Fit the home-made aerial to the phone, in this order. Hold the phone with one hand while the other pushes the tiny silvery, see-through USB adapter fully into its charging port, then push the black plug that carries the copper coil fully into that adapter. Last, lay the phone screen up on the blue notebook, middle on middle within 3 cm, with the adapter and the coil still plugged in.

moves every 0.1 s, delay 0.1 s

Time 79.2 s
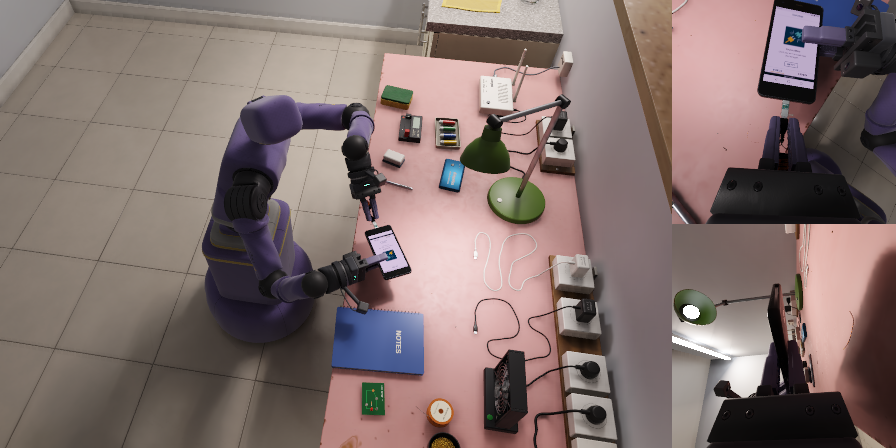C554 R537765416592500539500600500008e463806420 L530764444526570434407500464009e518753527

L501499492
L500499492
L500500493
L500500494
hold
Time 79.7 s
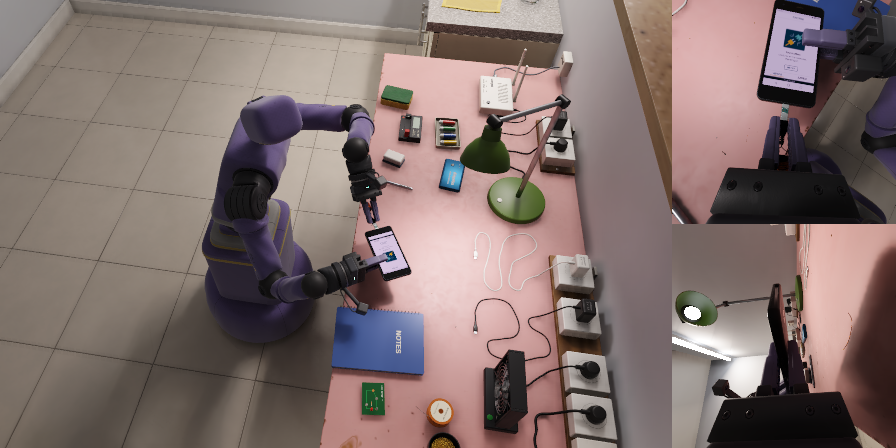C554 R537765415592500539500600500008e463805420 L530764442526571434407501464009e518753525

hold
L498500499
L497500503
L498500506
L498500507
L498500506
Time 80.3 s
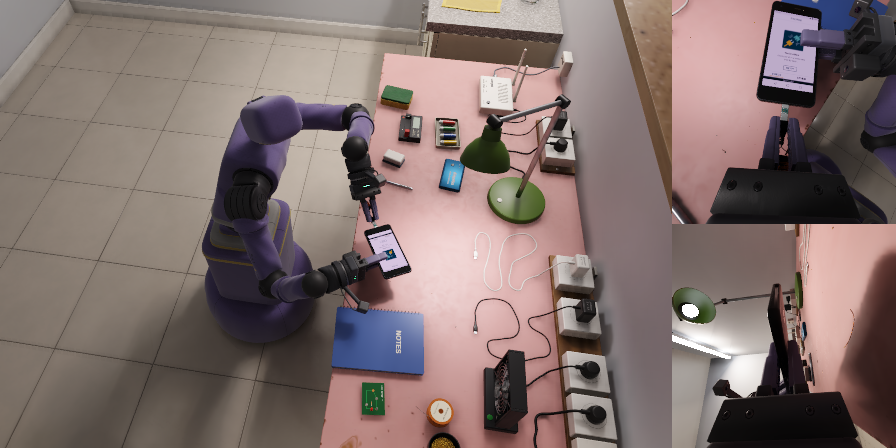C554 R537765417591500541500600500008e463806420 L530764444526570433407500464009e518753527

L498499504
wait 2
L499499502500500500527
L500499501
hold
L499496502
